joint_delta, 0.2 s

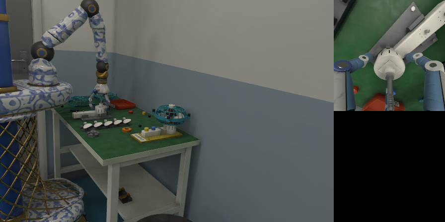R joints 35 38 12 134 -36 12 -75, 349 -127 62, -1 1 -100, 9 100 1, 84, tips 0 -50 146, 43 25 146, -43 25 146. Torso joints 570. Base. Camera -723 -1313 509, 81 53 -27, 57 -82 9

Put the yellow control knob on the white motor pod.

R522477524506509520489501t500499500i500500500m500499500
